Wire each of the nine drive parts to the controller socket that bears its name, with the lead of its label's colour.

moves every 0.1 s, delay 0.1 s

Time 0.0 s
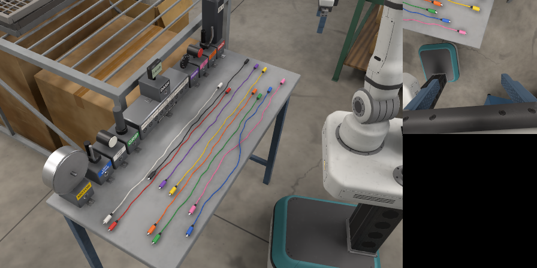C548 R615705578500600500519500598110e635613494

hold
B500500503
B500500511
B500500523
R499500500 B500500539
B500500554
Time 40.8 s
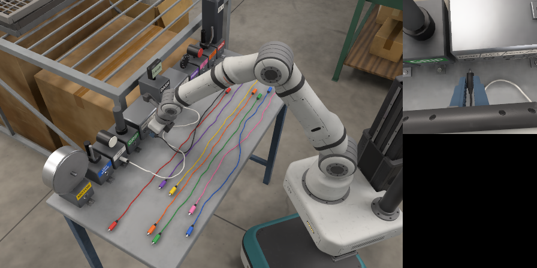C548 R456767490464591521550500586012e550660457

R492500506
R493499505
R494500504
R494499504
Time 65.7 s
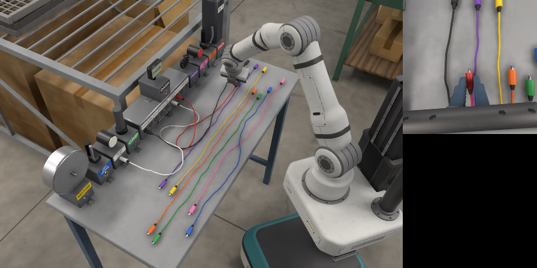C548 R540772569517591539591500459012e572660490

R499475515500482500500
R499480518500481500500
R498485521501481500500
R499489524501481500500
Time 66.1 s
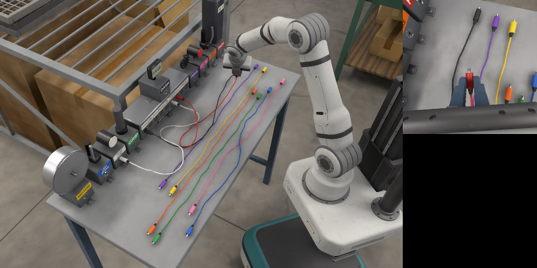C548 R540763575507591541599500483012e577656488

R499490525501481500500
R499492524500481500500
R499494524500481500500
R499496525500481500500
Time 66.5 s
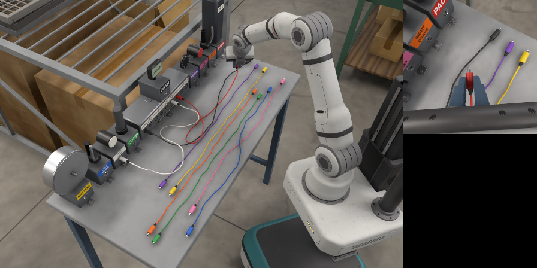C548 R539759584496591542600500510012e580657491

R500498525501481500500
R500500524501481500500
R500501524501481499500
R500502525500481499500
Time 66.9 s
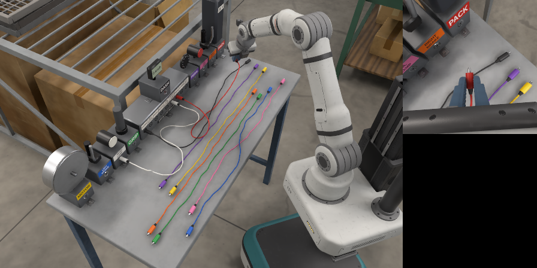C548 R539759594484590540593500536012e582660497

R500504525500480500500
R501506525500480500500
R501507524500481500500
R501508524500481500500
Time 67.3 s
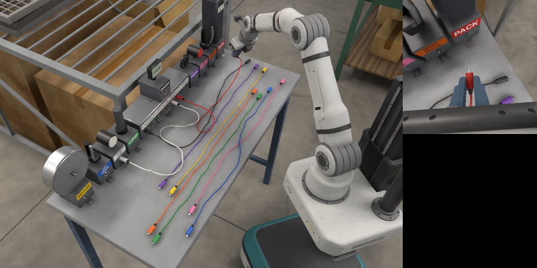C548 R539760605475591534580500560012e584667506

R499509524501481500500
R497511524501481500500
R492513521500483500500
R489515518500486500500
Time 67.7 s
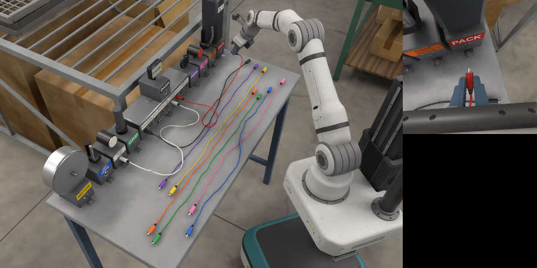C548 R538764614467591526562500579012e585677516

R487515514500490500500
R487512509501493500500
R492507505501496500500
hold
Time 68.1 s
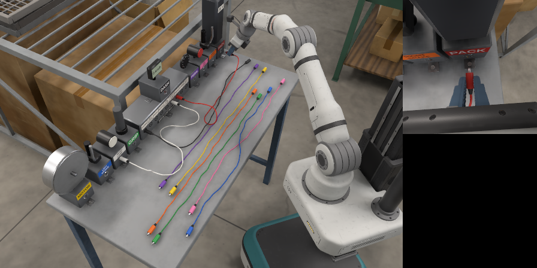C548 R533770619463591522551500586012e583688523

R500500500
hold
R499500500
R496500503499500499500
R492499506498500498500
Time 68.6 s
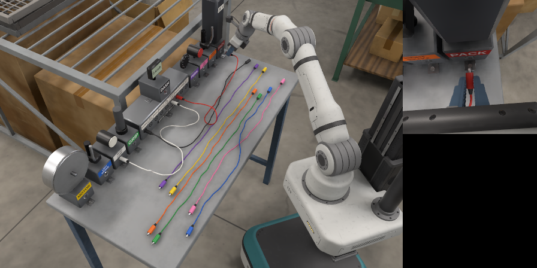C548 R533770620463590522550500587012e582689523

R491500507
R492499506
R494499504
R494499503
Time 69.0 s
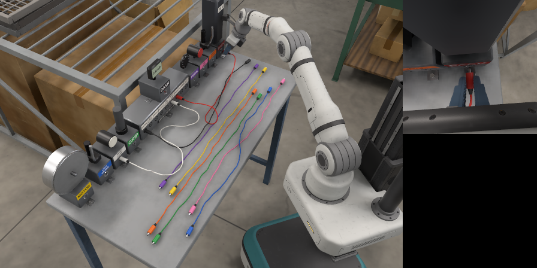C548 R529770622465591520550500587012e580694526

R494500503
R493499504
R492499504
R491500505
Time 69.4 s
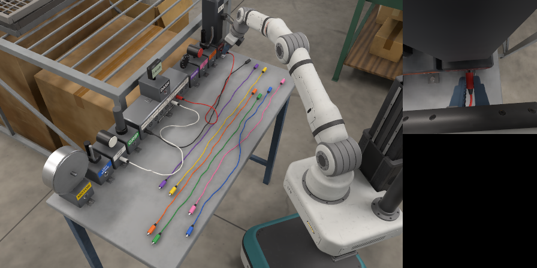C548 R528770623466592519550501587012e579697527

R489499506
R490499506
R494499503
R496500501
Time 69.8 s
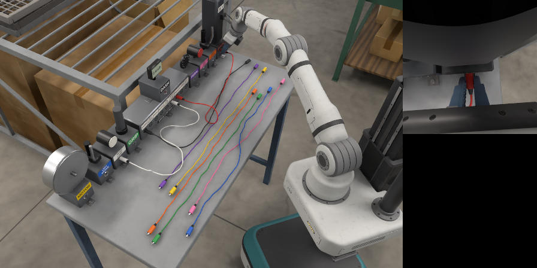C548 R527770624466592519550501587012e578699528

R499500500
R500500499
R501500499
hold
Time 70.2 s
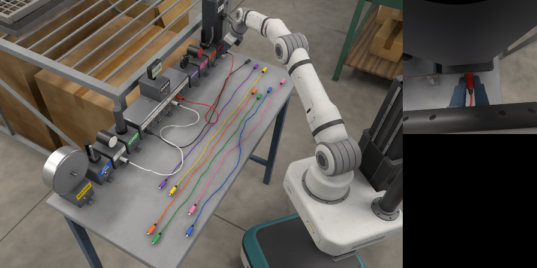C548 R527770624465591520550500586012e578697527

hold
R501500499500500499510
hold
hold
hold
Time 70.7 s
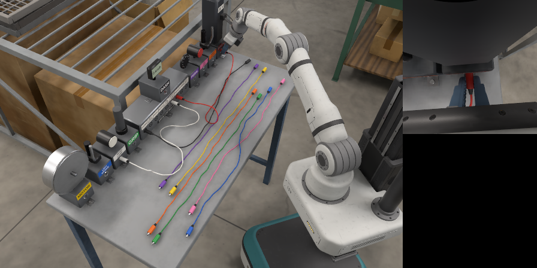C548 R527770624465592521550499586016e578697526

hold
hold
R502495498500501500500
R506487496500504500500
R511479494500508500500
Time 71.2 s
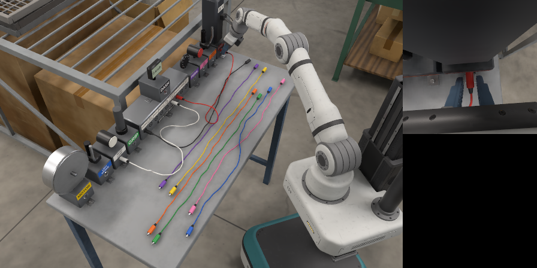C548 R527770623466592521551500586022e578696526

R516476491500514501500
R519479489500517501500
R520484488500519500500
R519490489500520500500
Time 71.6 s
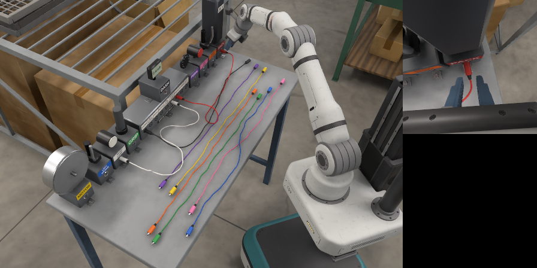C548 R533761620469591526565500576022e582684520

R518495490500520500500
R518496489500520500500
R518497489500520500500
R517497489500519500500
